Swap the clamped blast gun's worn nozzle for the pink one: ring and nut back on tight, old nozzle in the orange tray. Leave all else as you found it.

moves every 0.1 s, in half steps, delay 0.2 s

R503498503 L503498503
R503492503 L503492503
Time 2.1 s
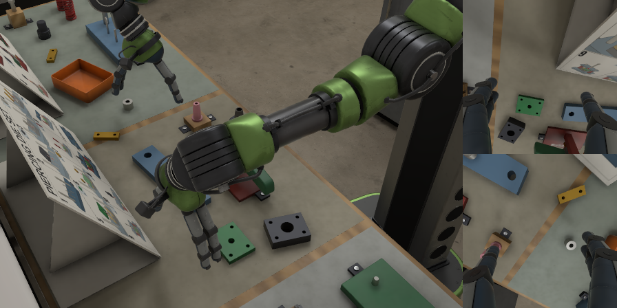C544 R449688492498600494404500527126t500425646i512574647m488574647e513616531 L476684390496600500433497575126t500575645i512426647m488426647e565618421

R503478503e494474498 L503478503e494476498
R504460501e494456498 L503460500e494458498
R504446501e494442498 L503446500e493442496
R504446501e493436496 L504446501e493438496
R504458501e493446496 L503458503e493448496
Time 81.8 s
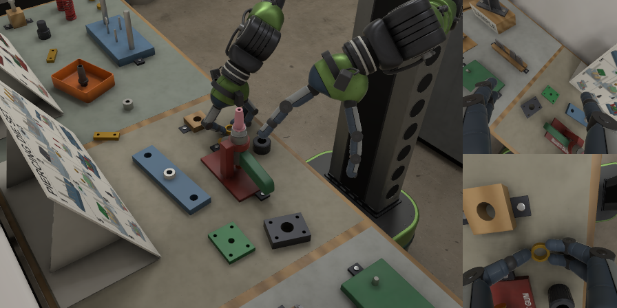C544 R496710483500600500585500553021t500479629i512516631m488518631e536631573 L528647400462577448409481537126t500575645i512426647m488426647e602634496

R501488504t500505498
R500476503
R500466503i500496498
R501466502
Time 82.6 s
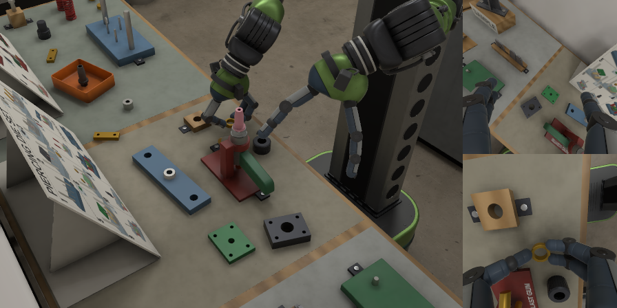C544 R496705484500600500585500553019t500481628i512516631m488518631e536631574 L528647400462577448409481537126t500575645i512426647m488426647e602634496

hold
R500468503
R500434503
R500396497500502500500
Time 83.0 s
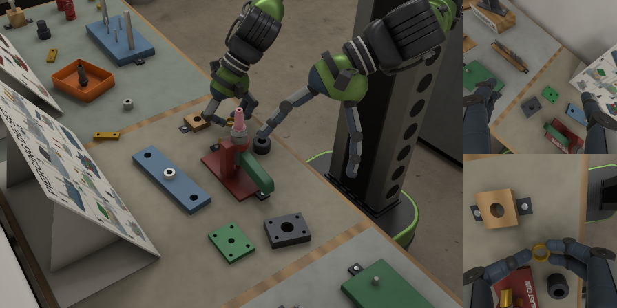C544 R496704483500600500585500553019t500481628i512516631m488518631e536631574 L528647400462577448409481537126t500575645i512426647m488426647e602634496

R503374490500504500500
R505372471500508500500
R506384455500512500500
R508410441502516499500
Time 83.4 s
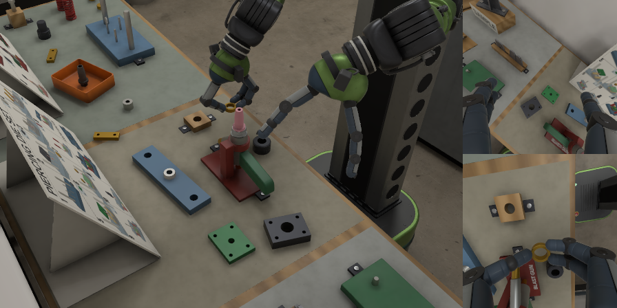C544 R496690483500600500585500552019t500481628i512516631m488518631e536632575 L528647400462577448409481537126t500575645i512426647m488426647e602634496

R511432432502518499500
R513442418500522500500
R513442405500526500500
R513444408500526500500
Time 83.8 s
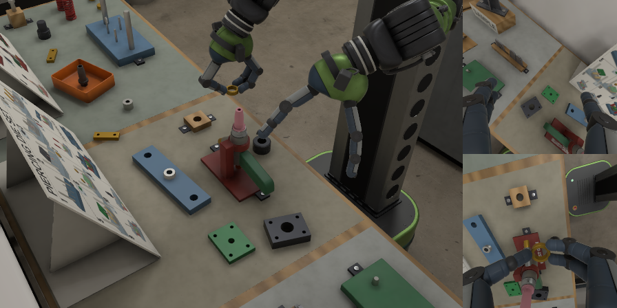C544 R497674474500600500589500545019t500481628i512516631m488518631e535628565 L528647400462577448409481537126t500575645i512426647m488426647e602634496

R511454419500524500500
R511474429500520500500
R508496438498518501500
R507518457498512501500
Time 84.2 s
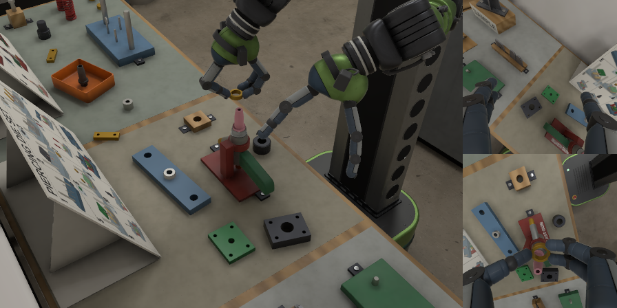C544 R499666459500600500595499532019t500481628i512516631m488518631e534619549 L528647400462577448409481537126t500575645i512426647m488426647e602634497

R503534478
R502542493
R501546502
R501544504
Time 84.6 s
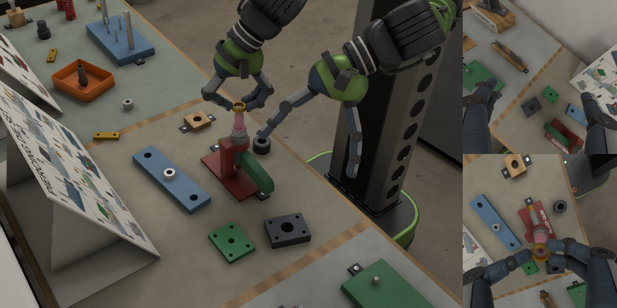C544 R501668450500600500597500525019t500481628i512516631m488518631e533612540 L528647400462577448409481537126t500575645i512426647m488426647e602634497

R500542503
R500530503
Rt500504499i500495497
Rt500503500i500496497
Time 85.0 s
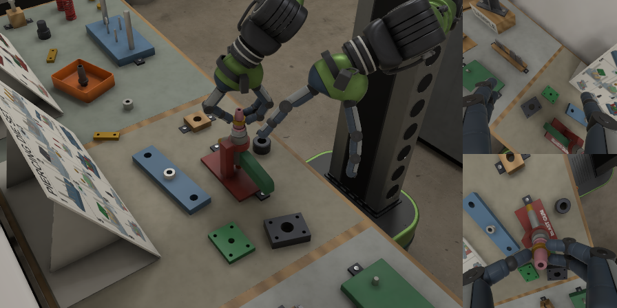C544 R501674450500600500597500525019t500481628i512516631m488518631e533611539 L528647400462577448409481537126t500575645i512426647m488426647e602634497

Rm500496499
hold
Rt500505498m500495498
Rt500502499i500498499m500498499
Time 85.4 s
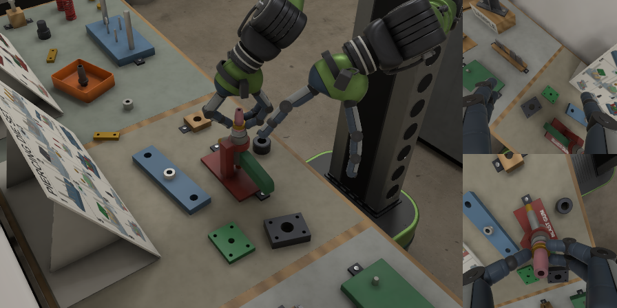C544 R501677450500600500597500525020t500480629i512517630m488518631e533611539 L528647400462577448409481537126t500575645i512426647m488426647e602634497

Rt500499500i500499500m500499500
Rt500498500i500501500m500501500
Rt500497500i500503500m500503500
R500484503t500496500i500504500m500504500
R500456503t500493500i500509500m500508500
R501432504t500495500m500506500
R501420504
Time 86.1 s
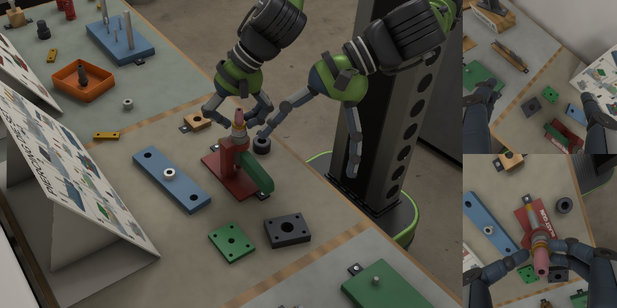C544 R500677450500600500597500525026t500477629i512519630m488521631e533611539 L528647400462577448409481537126t500575645i512426647m488426647e602634497

R501430504
R501456504
hold
hold
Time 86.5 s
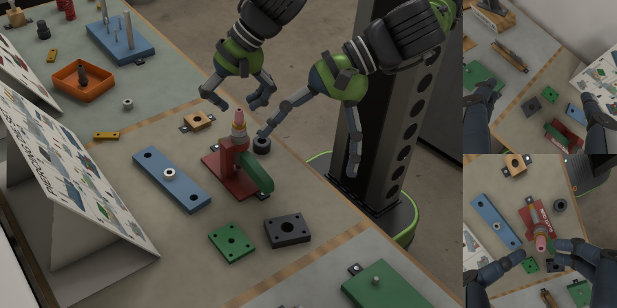C544 R500665450500600500597500525037t500472629i512527630m488527631e533612540 L528647400462576448409481537126t500575645i512426647m488426647e602634497

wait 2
Ri500501500
Rt500494506i500506506m500506505
Rt500479515i500520515m500520514
Rt500463516i500536516m500536516
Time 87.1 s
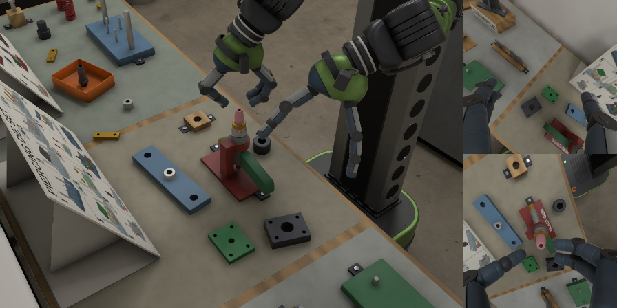C544 R500664450500600500597500525037t500472629i512527630m488527631e533611540 L527647400462577448409481537126t500575645i512426647m488426647e602634497

Rt500464510i500538509m500539509
hold
Rt500488499i500512499
hold
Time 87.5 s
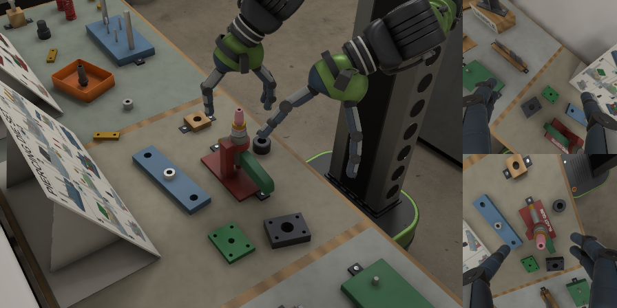C544 R500664450500600500597500525095t500443646i512556647m488555647e533611540 L528647400462577448409481537126t500575645i512426647m488426647e602634497

Rt500497499i500501500m500501500
R502494503500502500500t500503499i500496500m500496500
R505478506499506498500t500512499i500488500m500488500
R508464514499512496500i500489500
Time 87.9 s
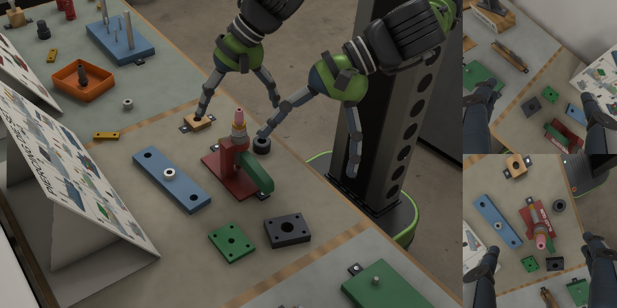C544 R500664450500600500597500525126t500425646i512574647m488574647e533611540 L528647400462577448409481537126t500575645i512426647m488426647e602634497

R519478531498526491500t500511499i500490499m500489499
R531506547498540487500t500512500i500489500m500489500
R541536564497554482500t500513500i500489500m500488500
R547554572497564477500t500513500i500488500m500488500
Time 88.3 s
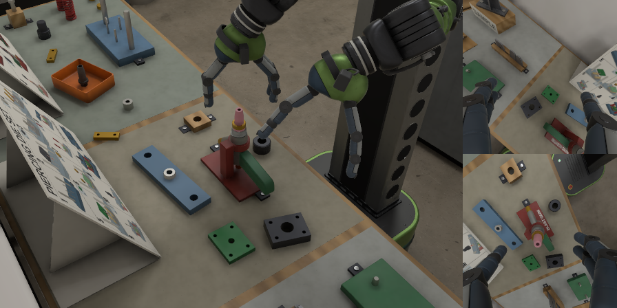C544 R502660452503600499599497515103t500440645i512560647m488559647e534612540 L528647400462577448409481537126t500575645i512426647m488426647e602634497

R546560571500562477500t500512500i500489500m500488500
R540566563501556479500t500512500i500489500m500488500
R532588549502542483500t500512500i500488500m500488500
R523612537503532488500t500505500i500488500m500490500
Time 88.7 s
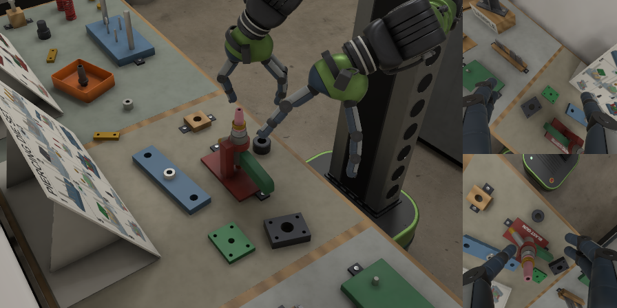C544 R510669463514599495597486482072t500456645i512546647m488544647e535618547 L528647400462577448409481537126t500575645i512426647m488426647e602634497

R515616524t500505500i500495500m500495500
R508600514t500501500i500500499m500499500
R502566506499504498500t500505499i500498499m500497499
R501536504t500502500i500497500m500498500
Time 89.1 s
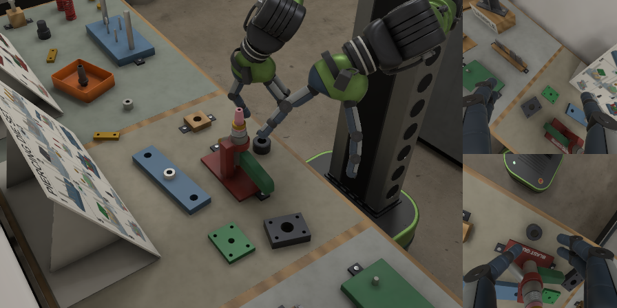C544 R514686468519598494592480466053t500464645i512535647m488534647e535620551 L528647400462577448409481537126t500575645i512426647m488426647e602634497

Rt500503500m500497500
Rt500500501m500500501
hold
Rt500499500m500501500
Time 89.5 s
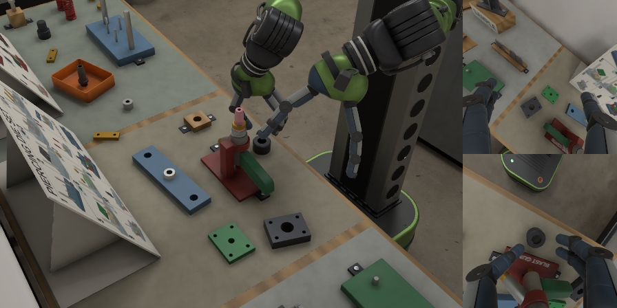C544 R514693468520598493591479465048t500467645i512533646m488532647e535620550 L528647400462577448409481537126t500575645i512426647m488426647e602634497

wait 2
R498526501t500503500i500498500m500497500
R497554500t500506499i500496499m500495499
R497566500t500502500i500498500m500498500
R498558501t500499500i500500501m500501500
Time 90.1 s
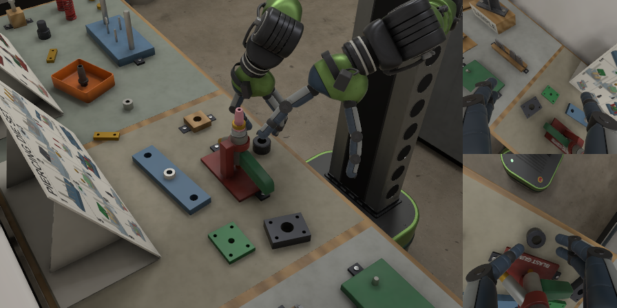C544 R514694468520598493591479465048t500467645i512532647m488532647e535620550 L528647400462577448409481537126t500575645i512426647m488426647e602634497

R500536503i500501500
Ri500501500m500501500
hold
Rt500504500i500496500m500496500
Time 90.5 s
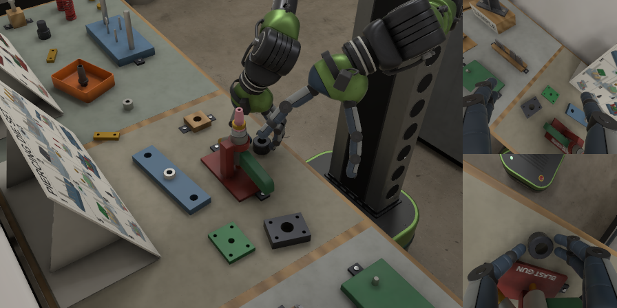C544 R513703468520598493591479465044t500469645i512531647m488530647e534617546 L528647400462577448409481537126t500575645i512426647m488426647e602634497

Ri500495500m500495500
Rt500505500i500495500m500495500
Rt500504500i500495500m500495500
Rt500504500i500495500m500501500
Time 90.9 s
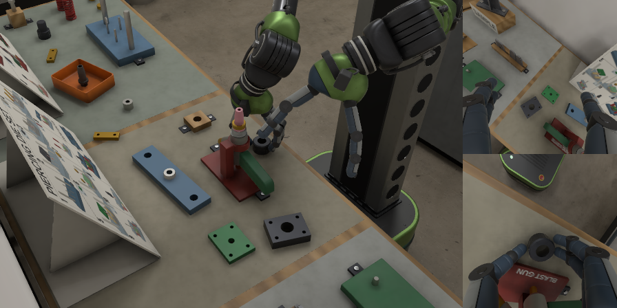C544 R513704468520598493591479465042t500470645i512529647m488529647e534617546 L528647400462576448409481537126t500575645i512426647m488426647e602634497

Rt500501500i500499500m500499500
Rt500511497i500492498m500490498
Rt500520493i500485495m500482495
R501494502t500518493m500485495
R501476502t500520492i500485495m500483494
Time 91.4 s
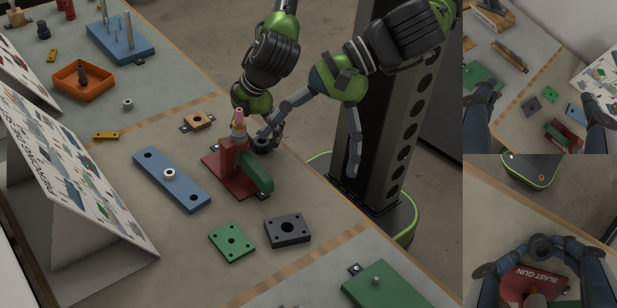C544 R513704468520598493591479465033t500475645i512524647m488526647e534617546 L528647400462577448409481537126t500575645i512426647m488426647e602634497

R501456502
R501458504
R501472504t500520492i500484494m500482494
Rt500523490i500481493m500479493
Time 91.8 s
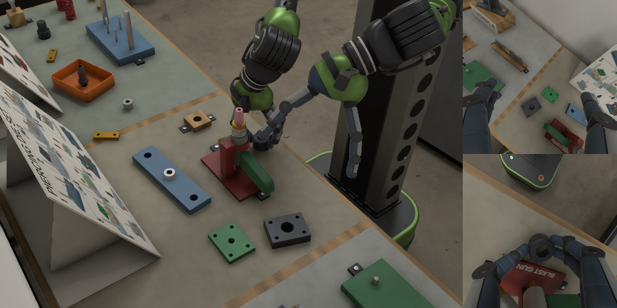C544 R513700468519598493591479465031t500476644i512524646m488525646e534618547 L527647400462577448409481537126t500575645i512426647m488426647e602634497

Rt500526489i500479493m500477492
Rt500527488i500478492m500476491
hold
R500480503
R500448503
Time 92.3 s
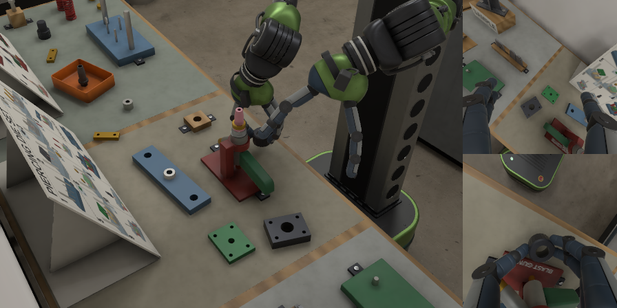C544 R513698468520598493591479465031t500476644i512523646m488525646e534619548 L528647400462577448409481537126t500575645i512426647m488426647e602634497

R500410503
R501376504
R501356504500498500500
R501344502500496500500
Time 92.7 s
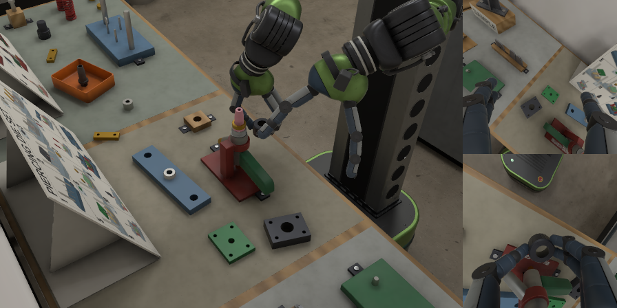C544 R513692468519598493591479465031t500476644i512523646m488525646e535620550 L527647400462577448409481537126t500575645i512426647m488426647e602634497

R495352494501482502500
R488374481501456504500
R480408470500430507500
R473446465499416508500
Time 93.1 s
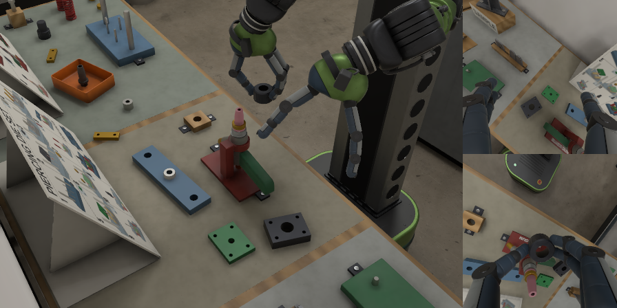C544 R513665467519598493593480470031t500476644i512523646m488525646e535620550 L528647400462577448409481537126t500575645i512426647m488426647e602634497

R470474460499406508500
R467490457499396506500
R465494451500388503500
R462498451500384500500
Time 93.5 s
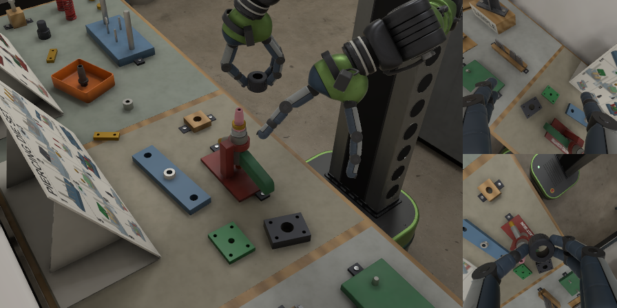C544 R509657461516599502597483516031t500476644i512523646m488525646e534617546 L528647400462577448409481537126t500575645i512426647m488426647e602634497

R462508451502390499500
R466524455502400496500
R475542467502424496500
R485558481499454496500
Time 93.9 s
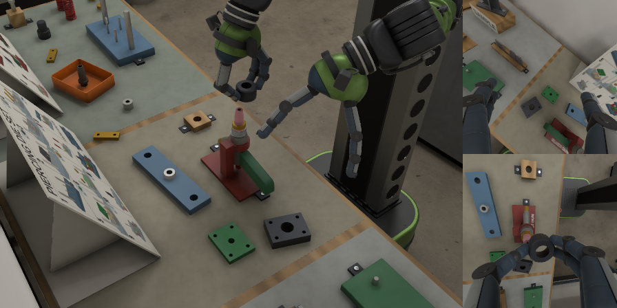C544 R503657453512598514569482570031t500476644i512523646m488525646e530613542 L527647400462577448409481537126t500575645i512426647m488426647e602634497

R494562495
R498556501
R501548504
R501542504
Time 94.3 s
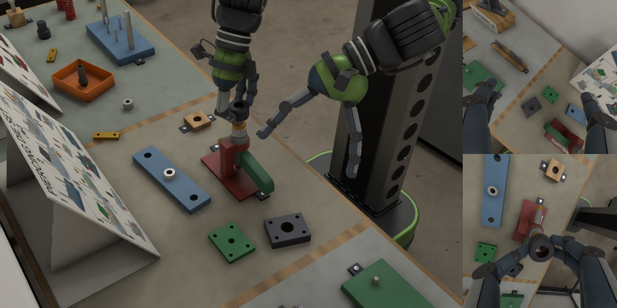C544 R500666449510598517547480586031t500476644i512523646m488525646e527609538 L527647400462577448409481537126t500575645i512426647m488426647e602634497

R501532504
R501520504
hold
Rt500525490m500474491
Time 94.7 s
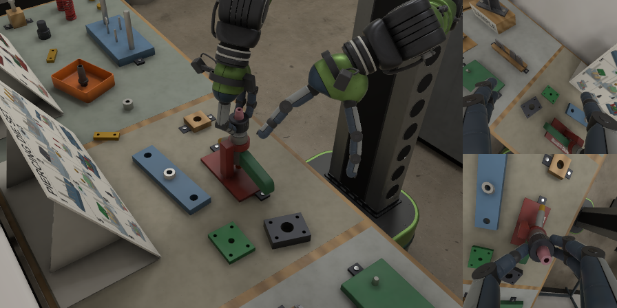C544 R500673449510598517547481586030t500477644i512523646m488525646e527609539 L528647400462577448409481537126t500575645i512426647m488426647e602634497

hold
hold
R501500504502550499500t500523491
R500500507502600499500
R502500509502638499500t500522491i500479492m500475491
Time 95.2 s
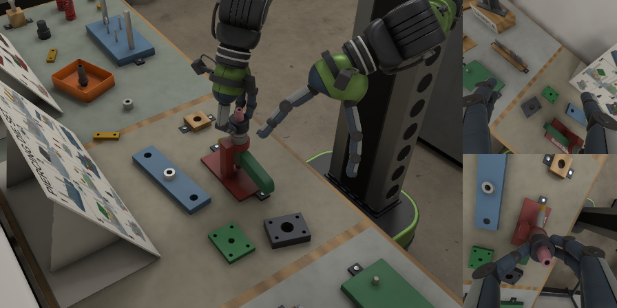C544 R500674449509598516547481586030t500478643i512524646m488526646e527609539 L528647400462577448409481537126t500575645i512426647m488426647e602634497

R502500509501652502500
R503500508501658502500
R505500506501660502500
R505500506501660502500t500522492i500480493m500477492
